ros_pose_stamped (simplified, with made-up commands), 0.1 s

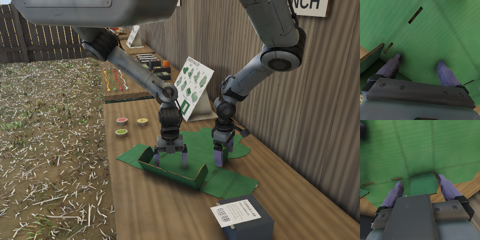R 442 -133 44, 8 -1 -100, 100 -4 8, 94. L 328 42 15, 0 0 -100, 53 -85 0, 93. Base. Camera -461 -436 611, 80 44 -40, 48 -88 -2
right_pose: {position: {x: 0.4424, y: -0.1327, z: 0.0443}, orientation: {x: 0.722, y: 0.691, z: 0.025, w: 0.032}}
right_gripper: {position: 0.0936}
left_pose: {position: {x: 0.3282, y: 0.0416, z: 0.0148}, orientation: {x: 0.961, y: 0.278, z: -0.002, w: 0.000}}
left_gripper: {position: 0.0930}
base: {forward: 0.0000, left: 0.0000, turn_left: 0.000}

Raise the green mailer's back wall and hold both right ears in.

right_pose: {position: {x: 0.4328, y: -0.1326, z: 0.0554}, orientation: {x: 0.722, y: 0.691, z: 0.016, w: 0.021}}
left_pose: {position: {x: 0.3287, y: 0.0435, z: 0.0059}, orientation: {x: 0.960, y: 0.279, z: 0.000, w: -0.002}}
left_gripper: {position: 0.0940}
